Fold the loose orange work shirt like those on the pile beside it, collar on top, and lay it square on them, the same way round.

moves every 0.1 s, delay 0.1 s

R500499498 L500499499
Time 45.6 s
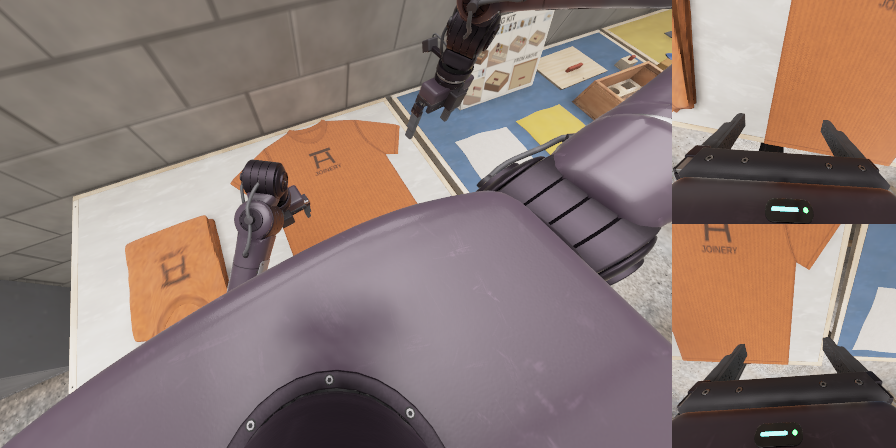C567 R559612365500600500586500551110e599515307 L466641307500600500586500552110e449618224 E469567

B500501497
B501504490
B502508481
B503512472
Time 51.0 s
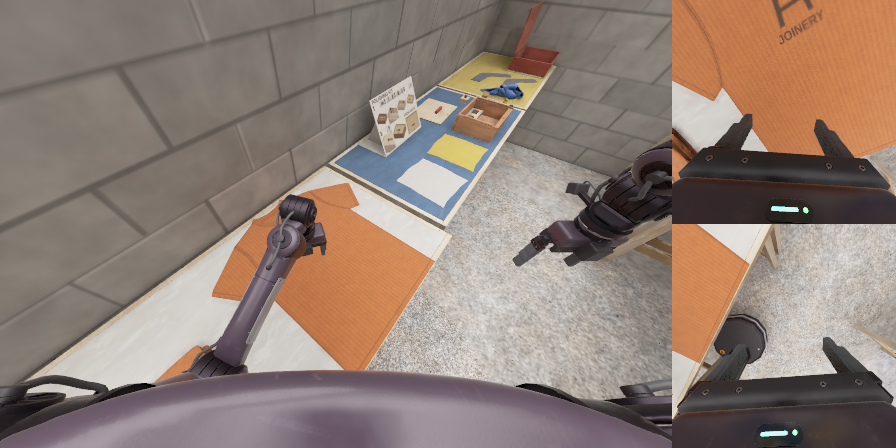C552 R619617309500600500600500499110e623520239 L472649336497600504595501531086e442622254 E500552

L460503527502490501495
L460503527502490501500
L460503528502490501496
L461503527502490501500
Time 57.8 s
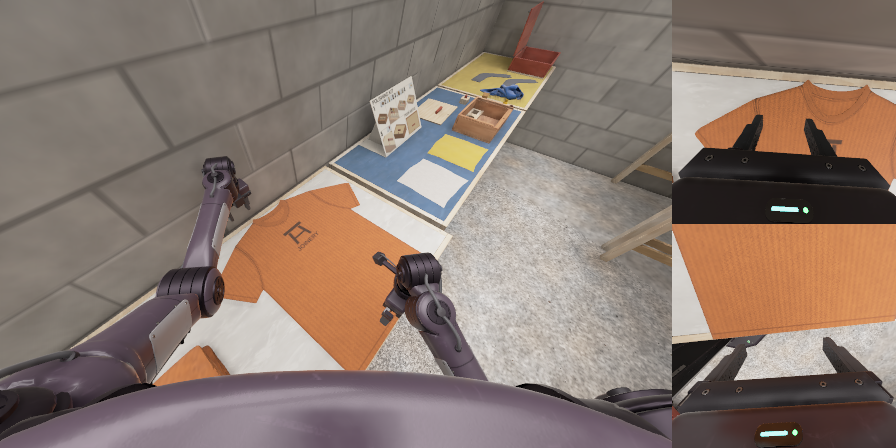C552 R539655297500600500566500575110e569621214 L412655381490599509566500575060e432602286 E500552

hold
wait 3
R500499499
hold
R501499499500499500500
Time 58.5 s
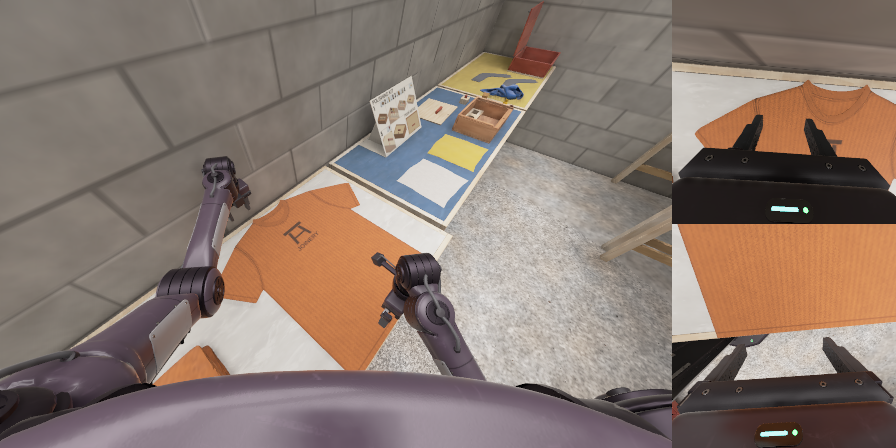C552 R539655296500600500566500575110e569621213 L412655381490599509566500575060e432602286 E500552

hold
hold
hold
R500503498e500504503 L500502498e500502502
R500510498e500511503 L500509498e500509502
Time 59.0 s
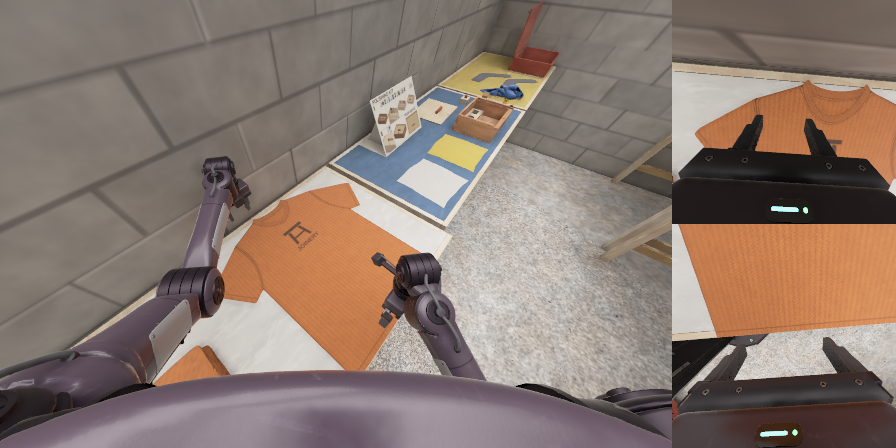C552 R539655296500600500565500576110e569621213 L412655381490599509566500575060e432602286 E500552

R501517499e499518502 L501517499e500516502
R501523500e498521502 L501523499e500518502
R500525499e498521501 L500524499e500518502
R500522499e498521501 L500521499e500518502
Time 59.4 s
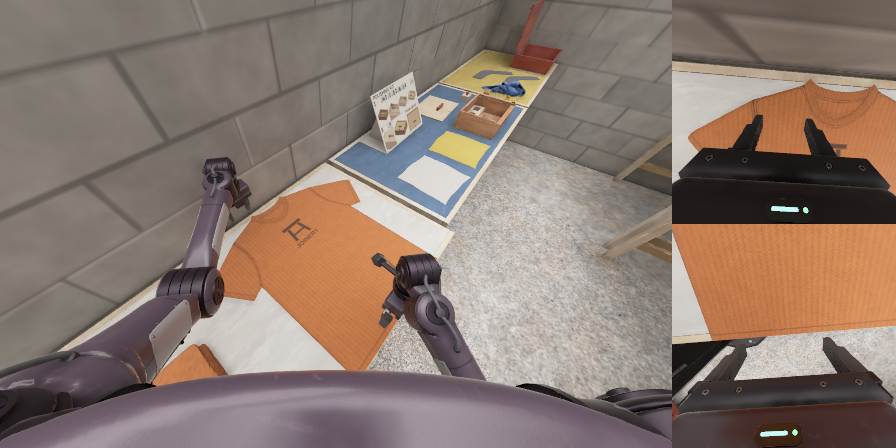C552 R539656296500600500566500576110e569621213 L412657381490599509566500575060e431602286 E500552

R500519499e499521502 L500517499e500518502
R500513499e500521504 L500512499e500518502
R501506499e500513504 L501505498e500510502
hold
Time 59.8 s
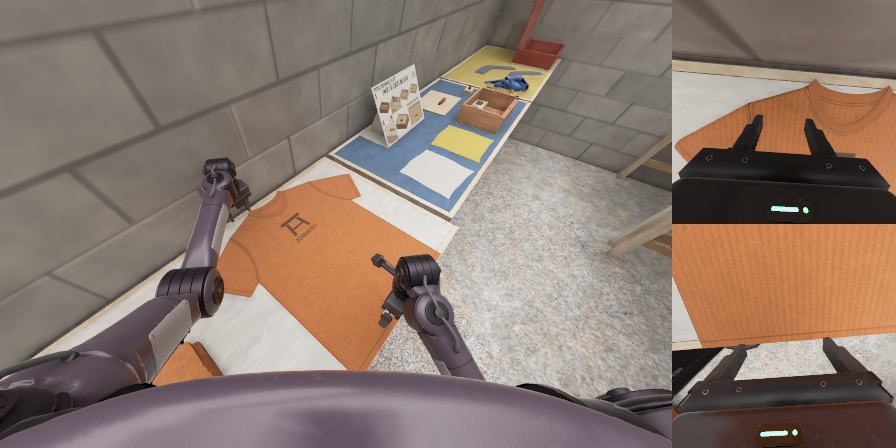C552 R539655296500600500565500576110e569621214 L412655381490599509566500575060e431602286 E500552

R500499499
hold
hold
R496504493500500500493 L500503500
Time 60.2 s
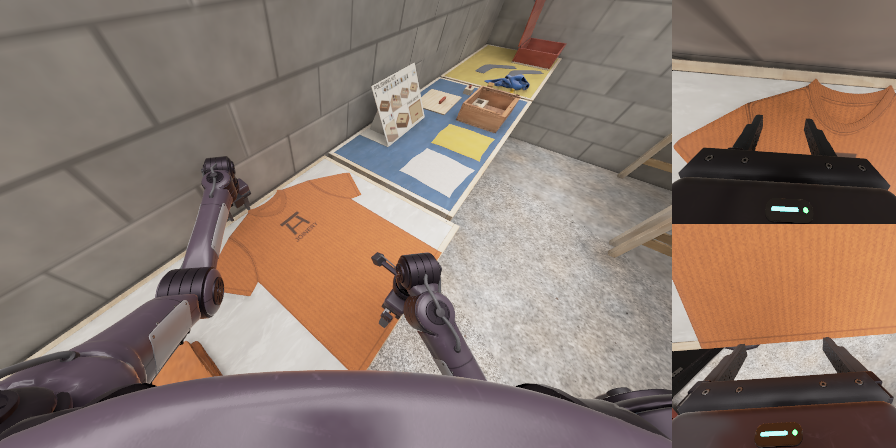C552 R539655296500600500565500576110e569621214 L412655381490599509566500575060e431602286 E500552

R491507488500500500484 L501506500
R488509485e509497495 L501508498
R487511483500500500473e513496497 L501510498
R487513483e511496497 L501511499
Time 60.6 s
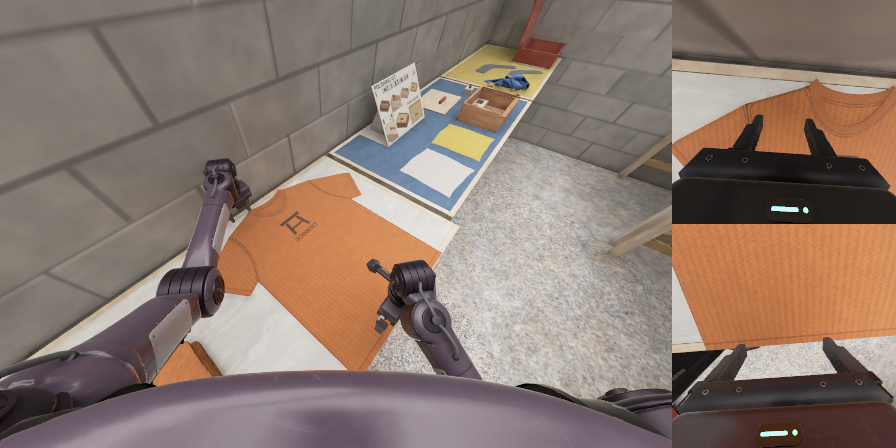C552 R534659290500600500565500576097e574619211 L412659381490599509566500575060e432602286 E500552

R488513484500501501473e507497496 L501512499
R489513486e504498495 L500513499
R490513488500500500489e502498496 L501512499
R492513490 L501512500501500501500
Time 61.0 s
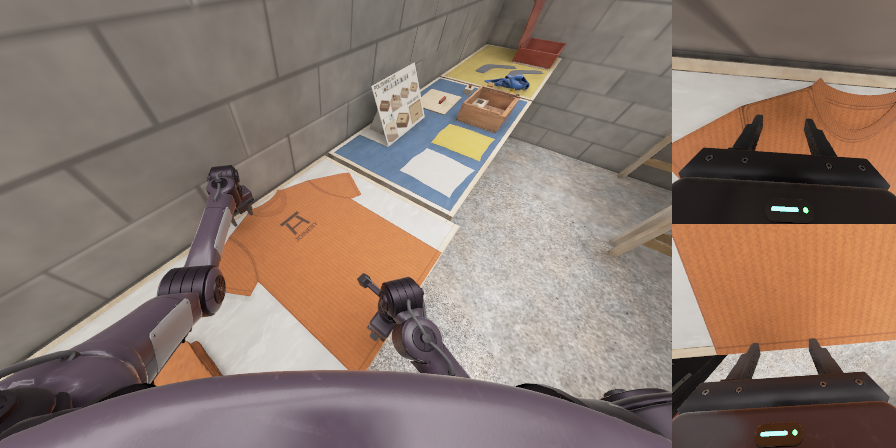C552 R529664285500600500566500575063e577618209 L412664381490599509566500575060e432601287 E500552

R494513492 L501512499
R496511495 L501511499
R498510496 L501510499
R499508497 L501508499
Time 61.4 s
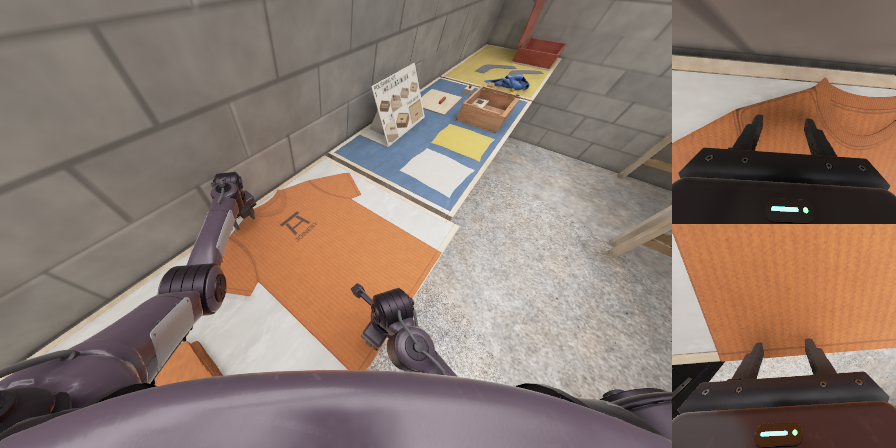C552 R527671282500600500566500575059e577617208 L412671381489599509566500575060e433600288 E500552

R499506498 L501506499
R500504499 L500503499
R500501499
hold
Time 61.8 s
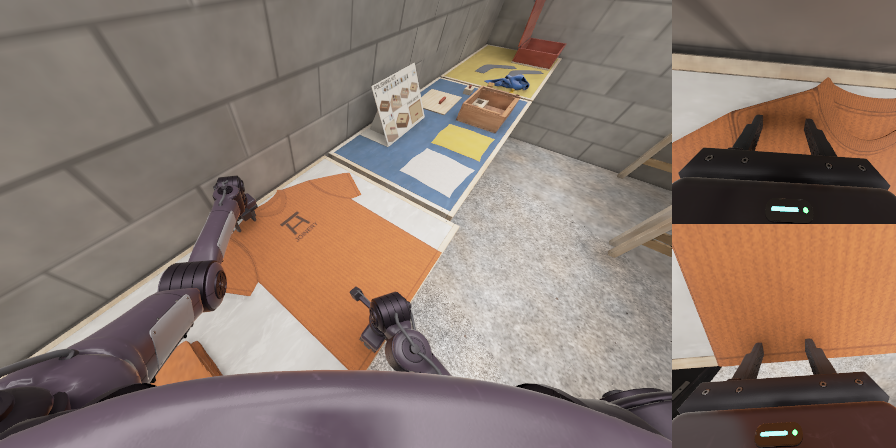C552 R526672282500600500566500575059e576617207 L412673381489599510566500575060e433600288 E500552

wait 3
L501498499
L502498499
hold
L501499498
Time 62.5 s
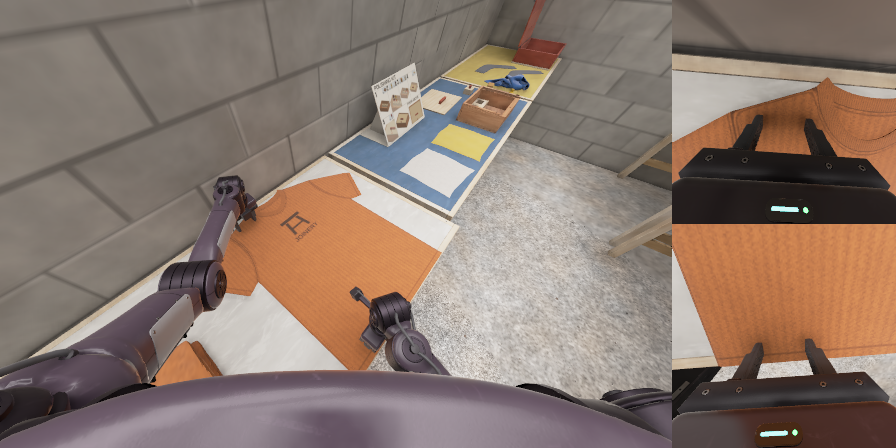C552 R526672282500600500566500575059e576617207 L413672381489599510566500575060e433600288 E500552

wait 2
R500500499
R501502499 L500501499
R501502499 L500502499
R500502499 L500501499
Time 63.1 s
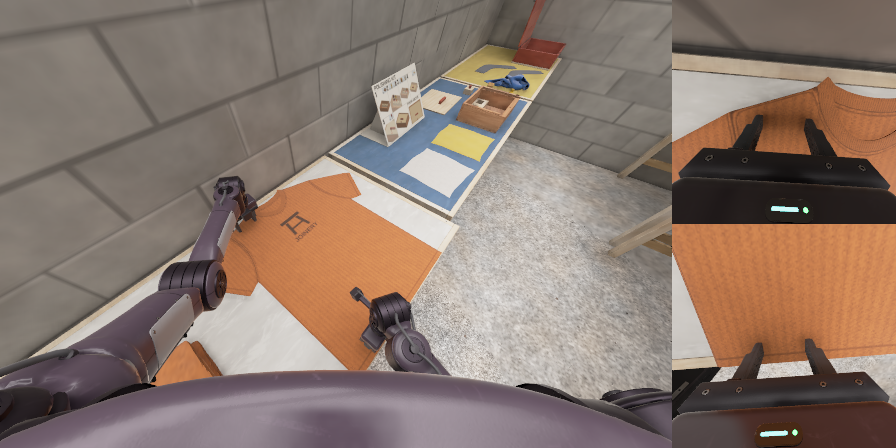C552 R527673282500600500566500575059e576617207 L413673381489599509566500575060e433599289 E500552

R500502499 L500501499
hold
hold
R500501499 L500501499
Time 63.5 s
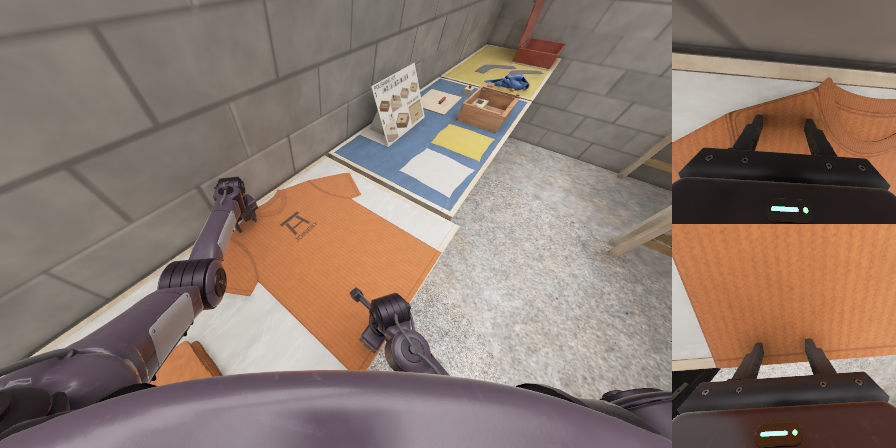C552 R526674282500600500566500575059e576617207 L412674382489599509566500575060e433599289 E500552

hold
hold
R500501500 L500501499
L500502499
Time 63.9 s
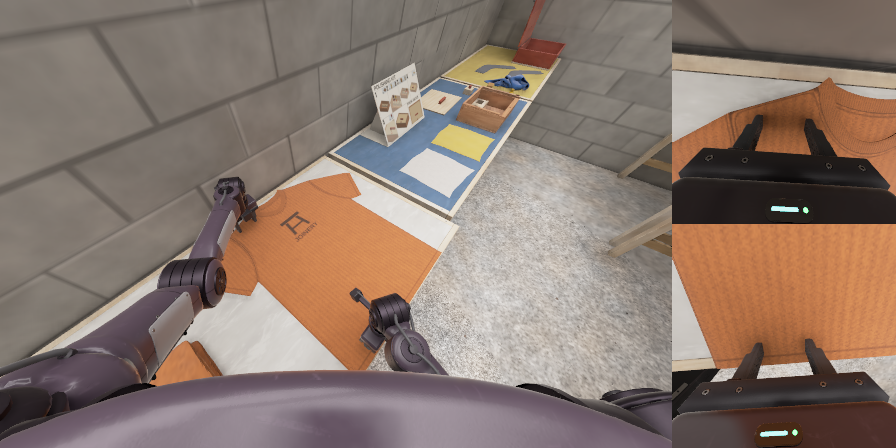C552 R526674282500600500566500575059e575617207 L412674382489599510566500575060e433598290 E500552

L500502498
hold
hold
R500501499
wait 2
R500502499
L500503498
hold
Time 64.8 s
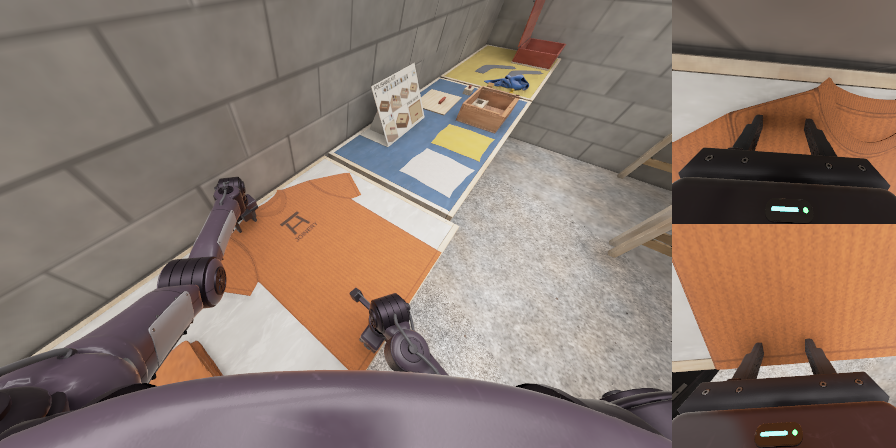C552 R526674282500600500566500575059e575617207 L412674382489599510566500575060e433598290 E500552

hold
L500502498
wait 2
R500502499500500500493 L500503498500500500493
hold
L500502498
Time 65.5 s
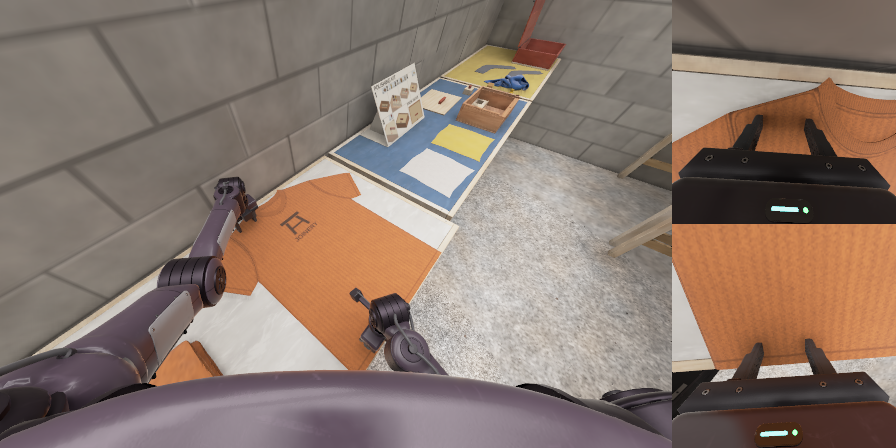C552 R526674282500600500566500575059e575617207 L412674382489599510566500575060e433598290 E500552

L500502498500500500504
hold
hold
L500503498
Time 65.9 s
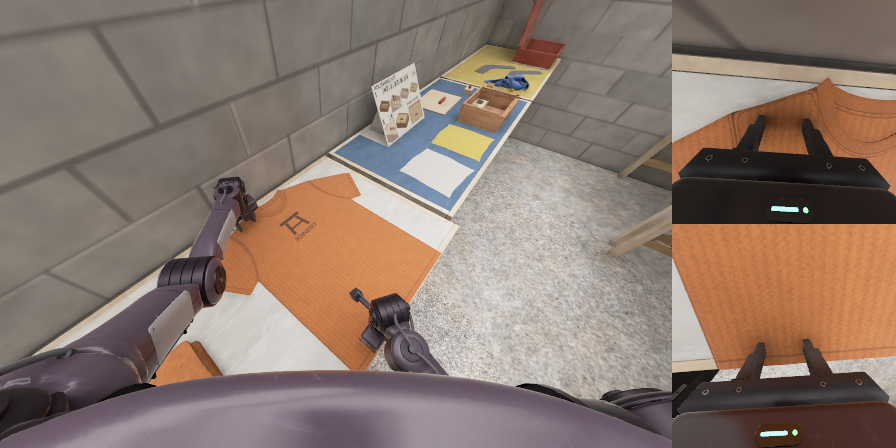C552 R526674282500600500566500575053e575617207 L412674382489599510566500575053e433598290 E500552

hold
R500502499500500500496 L500503497500500500495
hold
R500502499500500500496
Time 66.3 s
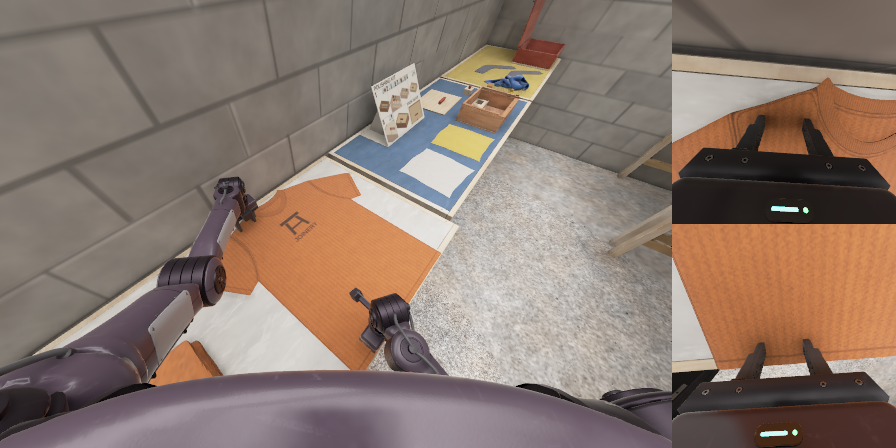C552 R526674282500600500566500575053e575617207 L412674382489599510566500575053e433598290 E500552

hold
hold
hold
R500501499500500500493 L501502498499500500494
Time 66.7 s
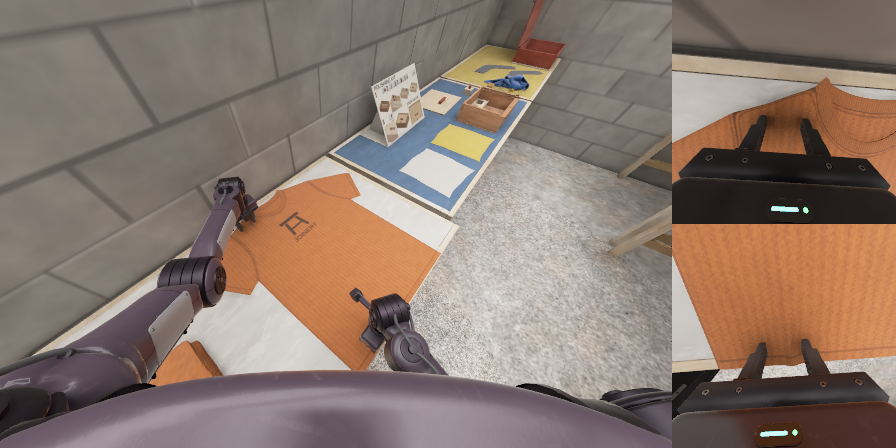C552 R526674282500600500566500575049e575617207 L412674382489599510566500576049e433598290 E500552

R500502499
L500503498500500500500
R501502499500500500504
hold
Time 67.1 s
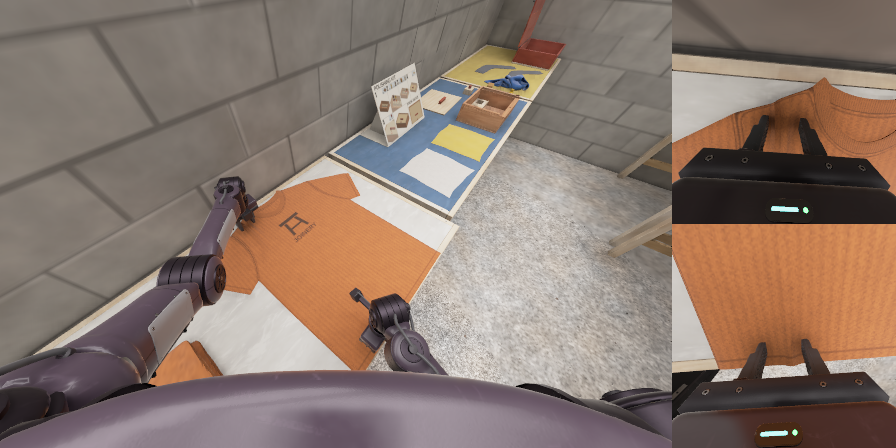C552 R526674282500600500566500575049e575617207 L412674382489599509565500576043e433598291 E500552

R500501499
L500502497500500500503
R501502499
R501502499500500500495 L500503498500500500496
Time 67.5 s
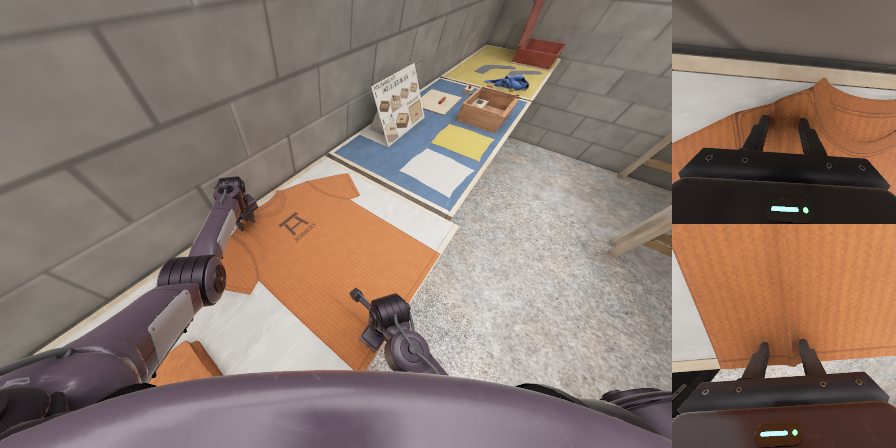C552 R526674282500600500566500575043e575617207 L412674382489599510565500576043e433598290 E500552

hold
L500503497500500500496
hold
hold
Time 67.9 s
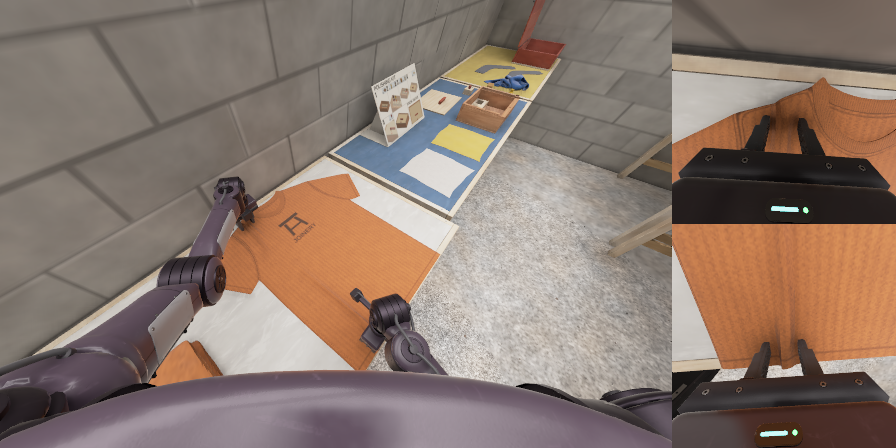C552 R526674282500600500566500575038e575617207 L412674382490599510565499576039e433598290 E500552

R500502499
R500502499500500500494 L501503498500500500493
hold
hold
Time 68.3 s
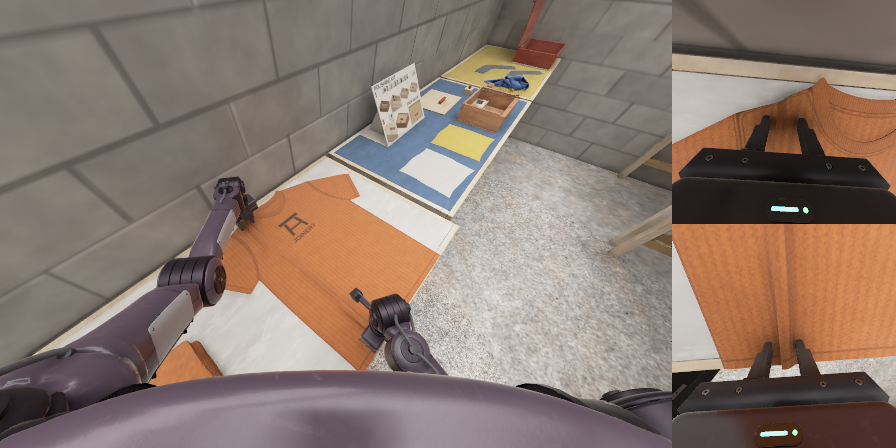C552 R526674282499600500566500575032e575617207 L412674382489599510565499576037e433598290 E500552

L500503497500501500504
hold
hold
R501502499499500499496 L500504498499500500496
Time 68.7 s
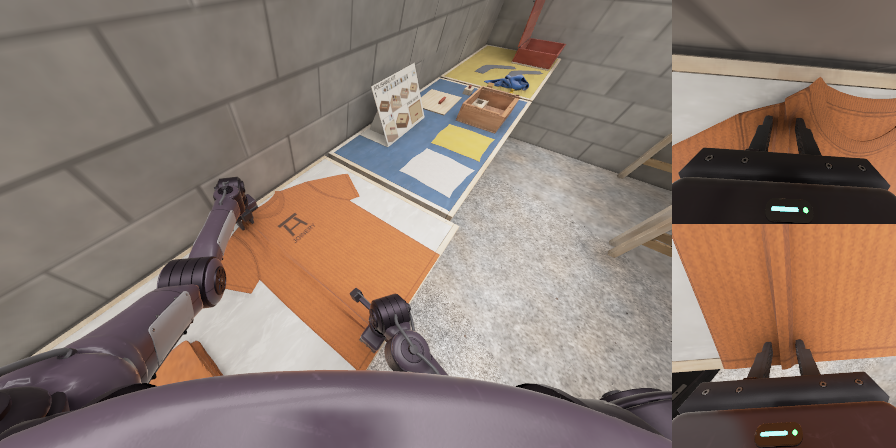C552 R526674282499600500566500575032e575617207 L412674382490599510566499575033e433598290 E500552

hold
R500503499500500500500 L500503497
hold
R501502499
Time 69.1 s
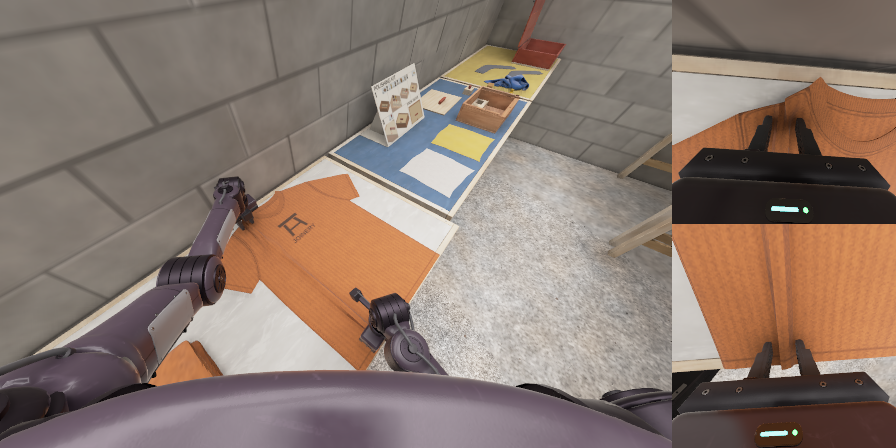C552 R526674282500600500566500575029e575617207 L412674382490599509566500575029e432598291 E500552

hold
R500502499500500500493 L501503498500500501494
hold
L500503497500500500500
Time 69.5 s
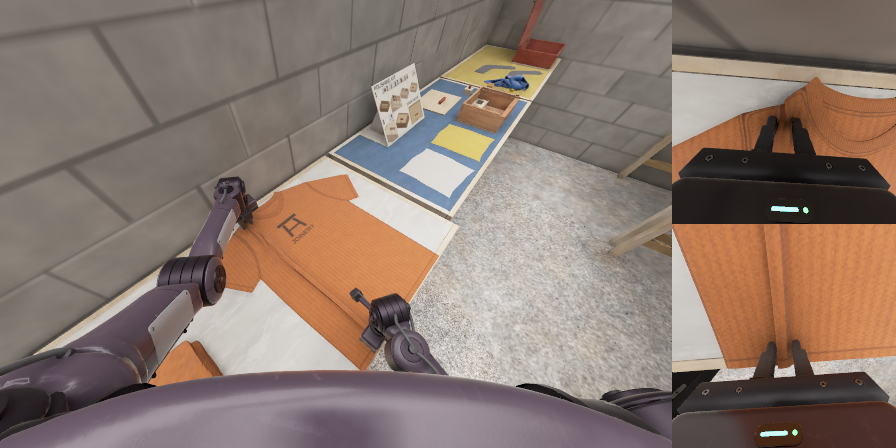C552 R526674282500600500566500575022e575617207 L412674382489599510566500575023e433598290 E500552

hold
R501502499500500500496 L500504497500500500495
hold
hold
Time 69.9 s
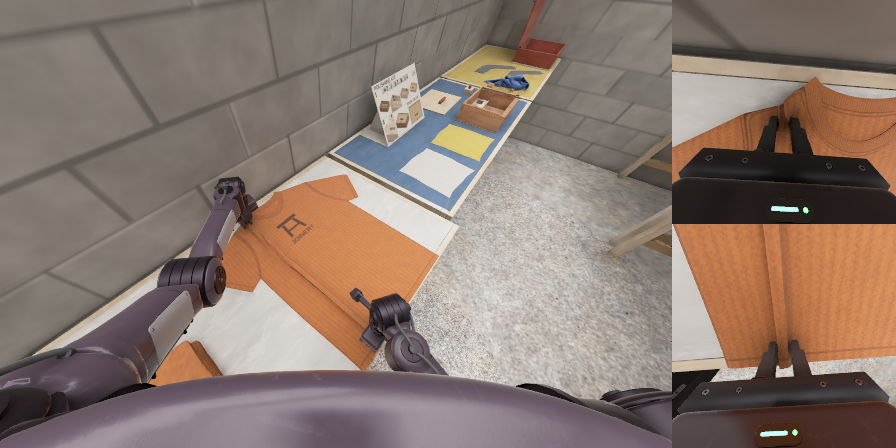C552 R526674282499600500566500575019e575617207 L412674382489599510566500575019e433598290 E500552

hold
R500502499499501499494 L501503497499500500494
hold
R501502499500500500500
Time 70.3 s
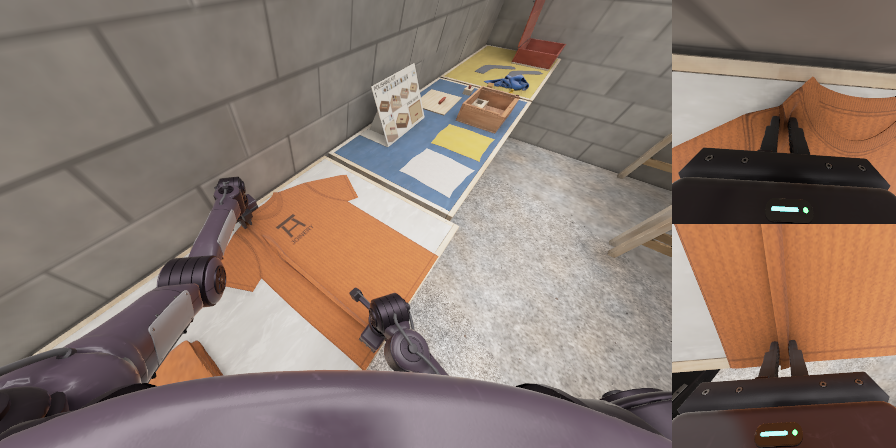C552 R526674282500600500566500575013e575617208 L412674382489599509566500575013e433598290 E500552

L500504497
R500502499500500500496 L500503497500500500496
hold
hold
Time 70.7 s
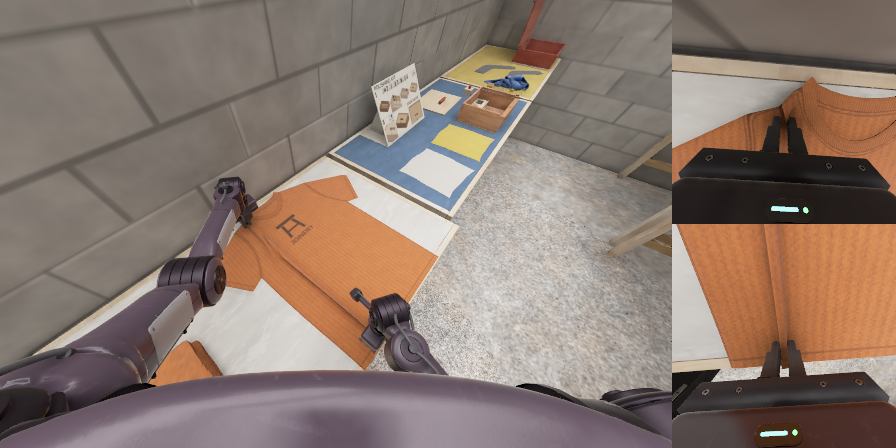C552 R526674282500600500566500575010e575617207 L412674382489599510566500575010e433598290 E500552

hold
R501502499500500500496 L500504498500500500496
hold
R500502499500500500503
L501503497
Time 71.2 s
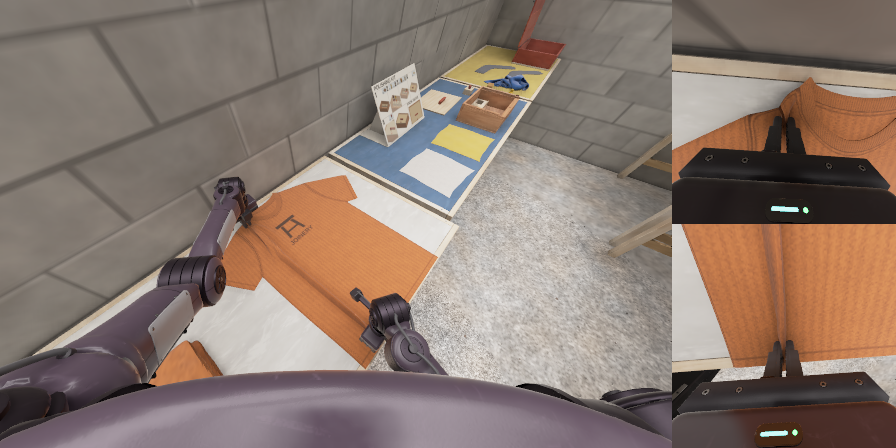C552 R526674282499600500566500575004e575617207 L412674383489599510566500575006e433598291 E500552

R501502499500500500495
hold
L500504497
hold
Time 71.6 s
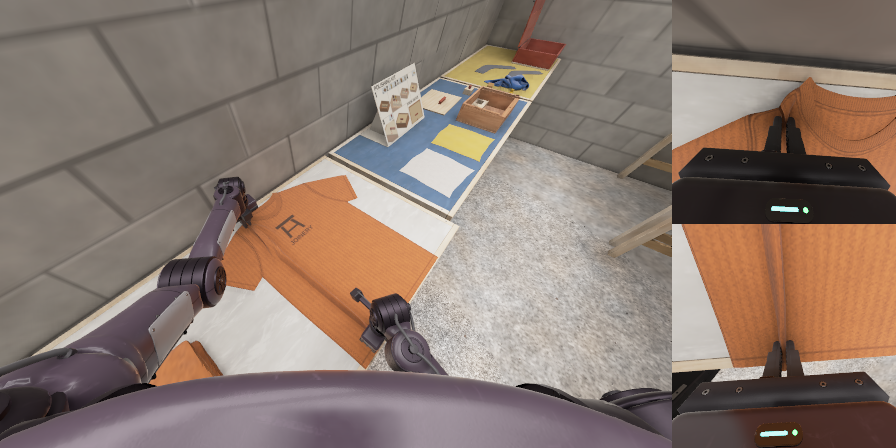C552 R526674282499600500566500575006e575617207 L412674382489599510566500575006e433598290 E500552

hold
R500503499
hold
R501502499 L501503497
hold
L500504498
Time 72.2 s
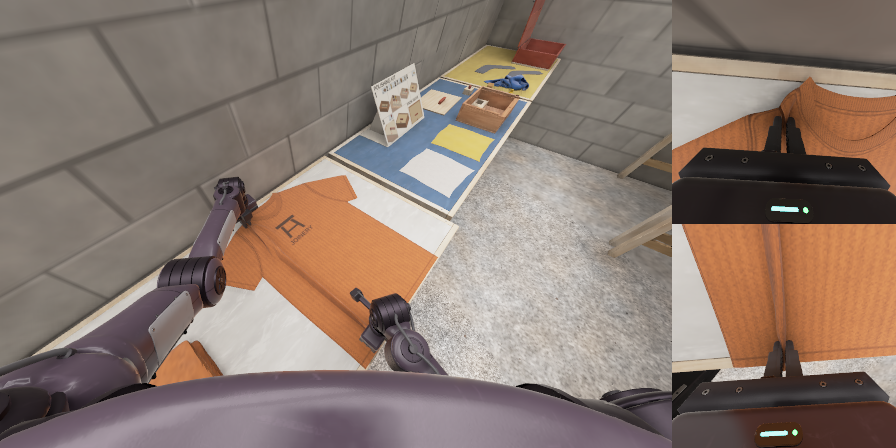C552 R526674282499600500566500575004e575617207 L412674382489599510566500575006e433598290 E500552

hold
L500503497
hold
hold
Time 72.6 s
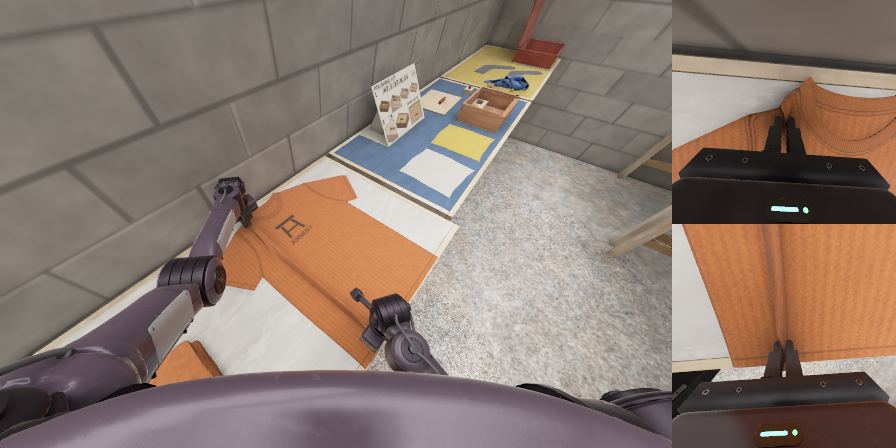C552 R526674282499600500566500575004e575617207 L412674382489599510566500575006e433598290 E500552

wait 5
R500503499
hold
L501504498
R500502499
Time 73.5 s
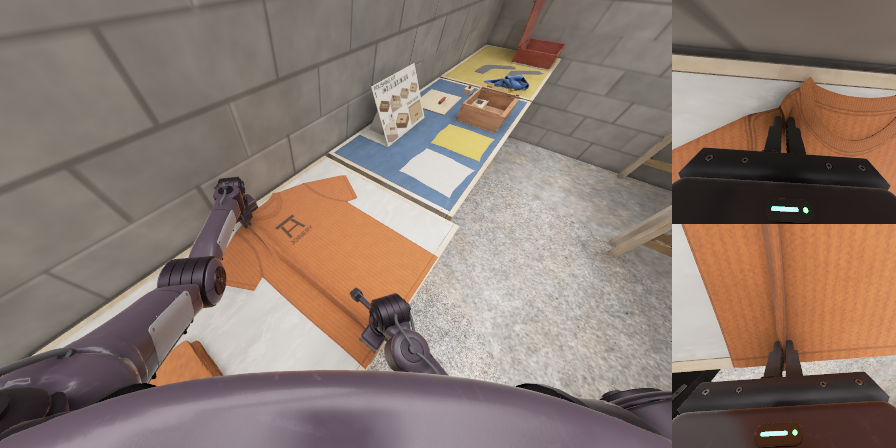C552 R526674282499600500566500575004e575617207 L412674383489599510566500575006e433598290 E500552

hold
L500503497
hold
hold
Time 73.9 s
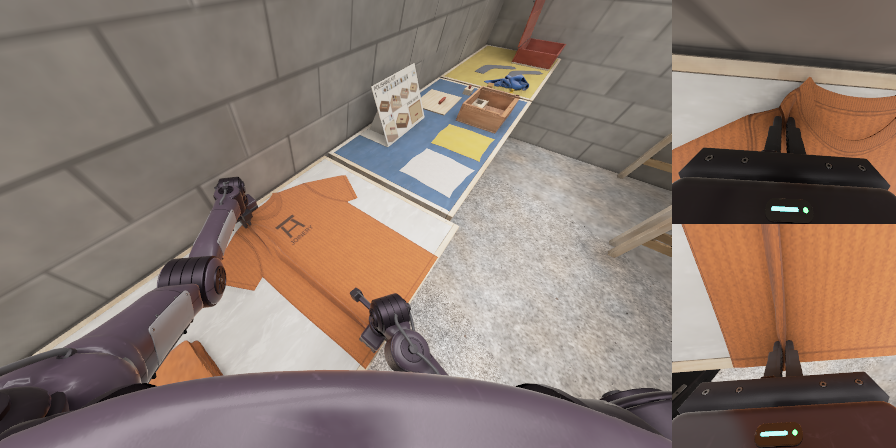C552 R526674282499600500566500575004e575617207 L412674382489599510566500575006e433598290 E500552

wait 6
L500504497
R501503499
hold
R500502499
L501503497
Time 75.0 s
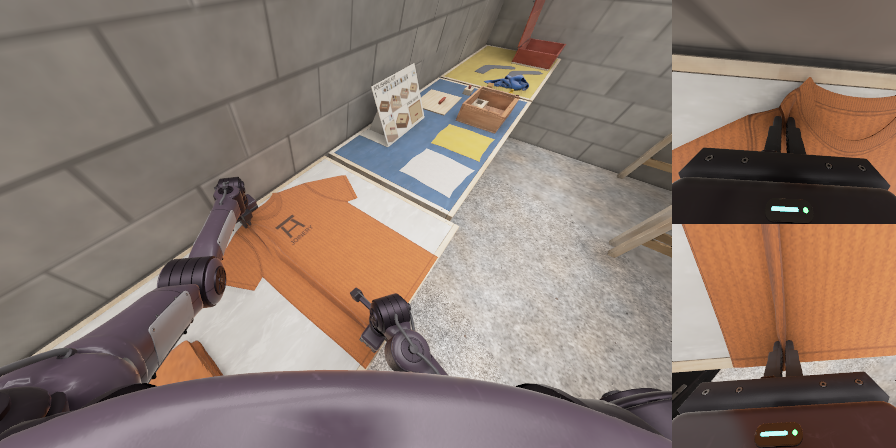C552 R526674282499600500566500575004e575617207 L412674383489599510566499575006e433598290 E500552

hold
hold
L500504497
hold
hold
L500503497
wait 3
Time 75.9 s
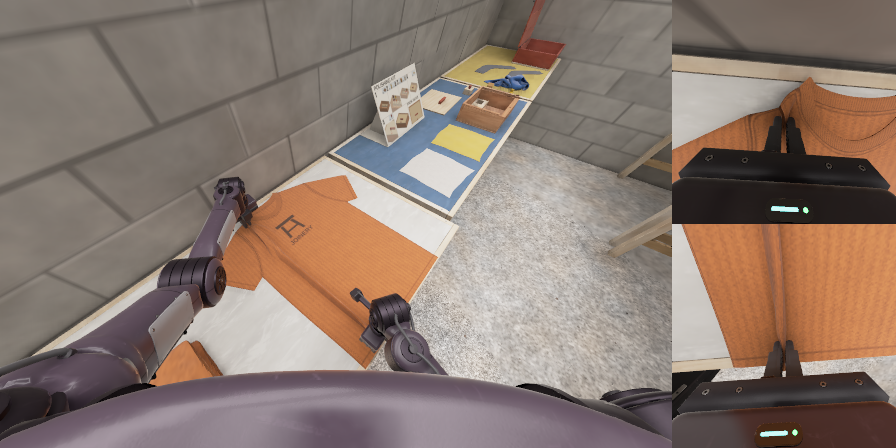C552 R526674282499600500566500575004e575617207 L412674382489599510566500575006e433598290 E500552

hold
hold
L500504497
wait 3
L501503497
hold
hold
R501500499 L500501497
R500494499e499493501 L500495497e500489503
R500485499e499484502 L500486498e500479503
R501478499e499479502 L501477499e500476502
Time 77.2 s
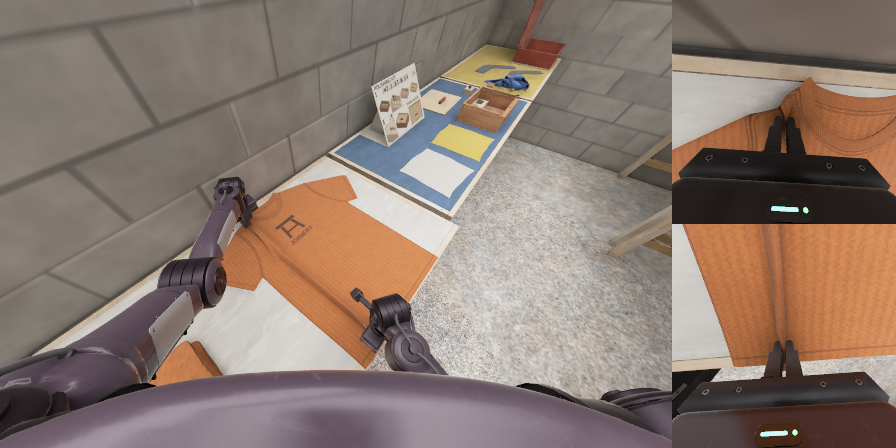C552 R526675282499600500566500575004e575617206 L412675382489599510566500575006e433598289 E500552

R501474498e500479502 L501472497e500478501
R500474498e499480501 L500473497e500477501
R500477499e498480501 L500476498e499476503
R500479499e497480501 L500478499e499475503
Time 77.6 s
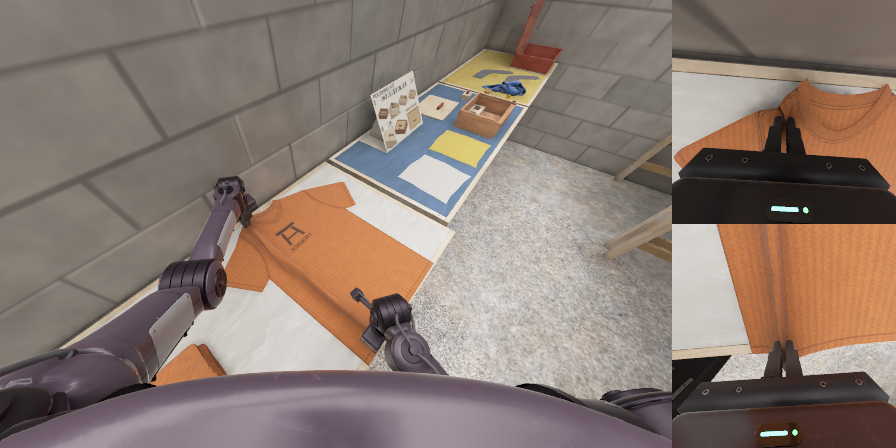C552 R526673282500600500566500575004e576616207 L412673382489599510566500575006e433598289 E500552

R500482499e496480500 L500481499e500474505
R501489499e495484499 L500488499e500476506
Re496494500
L501499498
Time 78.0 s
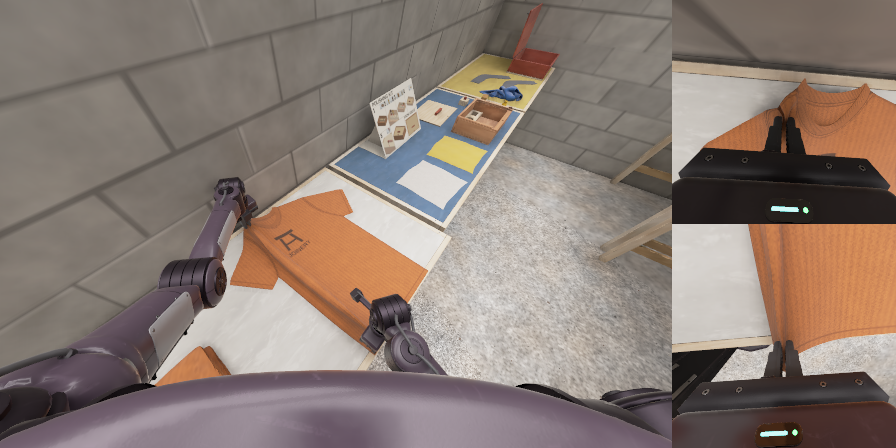C552 R527675282499600500566500575004e575617206 L412675382489599509566500575006e433598290 E500552

hold
R500499499
hold
hold
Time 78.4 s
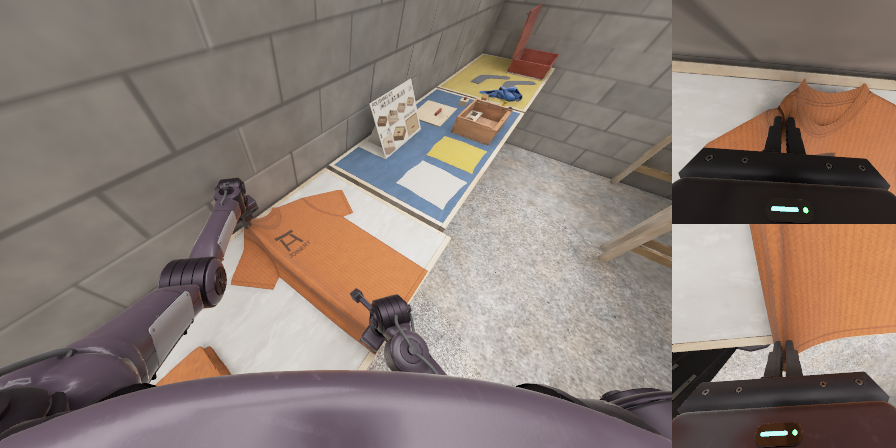C552 R526675282499600500566500575004e575617206 L412675382489599510566500575006e433598289 E500552

hold
hold
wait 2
R504495504500499499500 L499494499500499499500
R508491509501498498500 L498490500501498498500
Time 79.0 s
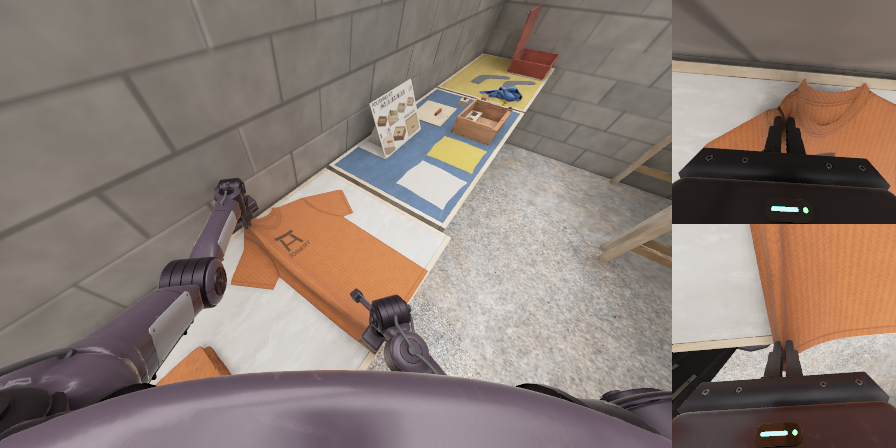C552 R527674283501600500565499576004e576617207 L412673382490599510565499576006e433598289 E500552

R510489513502497497500 L498488501502497498500
R511488515503496497500 L499487500503496498500
R511486516503496498500 L499485500503496498500
R512485517503496498500 L499485500503496497500
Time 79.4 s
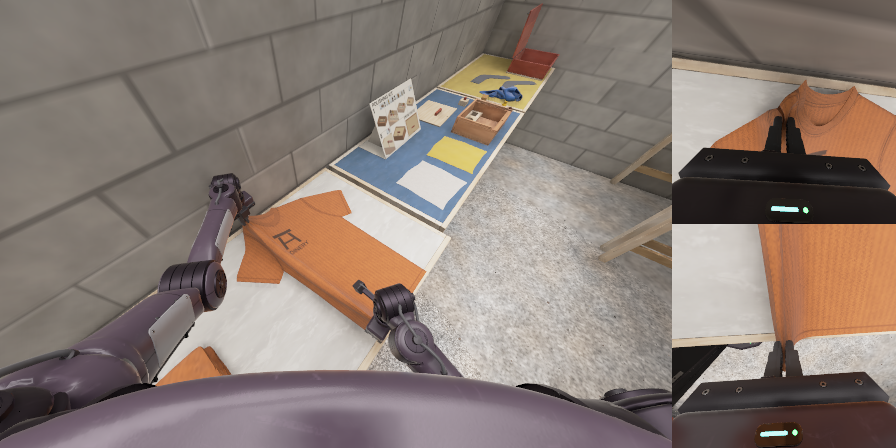C552 R532668290504600504561494579004e578618211 L411668383493599513560494579006e433600287 E500552

R512485519504496497500 L498484500503496497500
R513484520504495497500 L498482501503496497500
R513482521504495497500 L499482501504495497500
R513481523505495497500 L499481501504495497500
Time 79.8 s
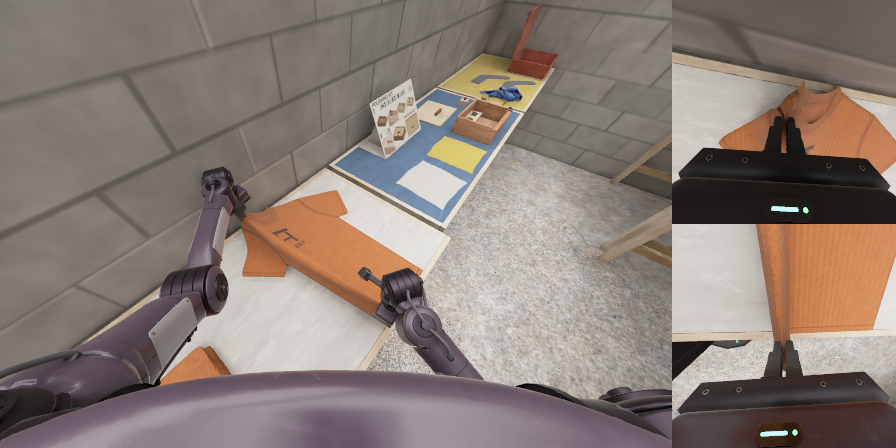C552 R538661300508599511554486583004e579619217 L411661383497598518554486583006e434602286 E500552

R514480524505495497500 L499480500504495497490
R514480524505495497500 L499478500505495497500
R514479524505495497500 L500479500505495497500
R514478525505494497500 L500478500505495497500
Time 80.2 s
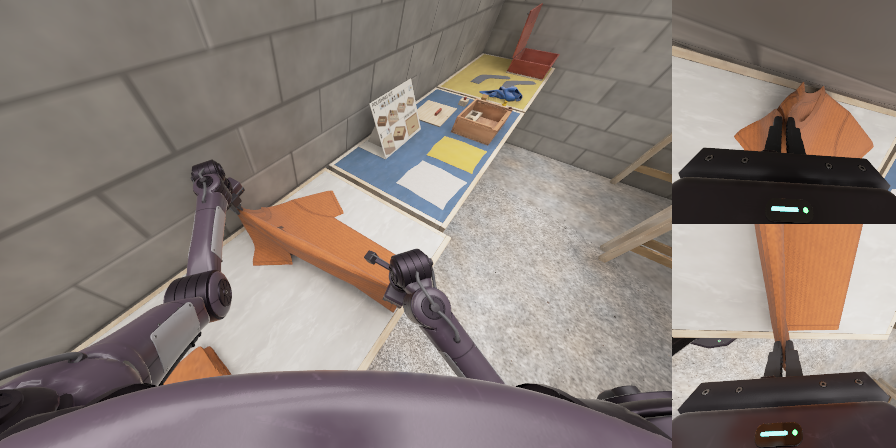C552 R543653310511598518548479585004e579620223 L410653384500597524548479585005e435604284 E500552

R513477526506494497500 L500477500505494496500
R513477527506494497500 L500476500505494496500
R513477527506494497500 L501476500506495497500
R513476526507495497500 L501476500506495497500
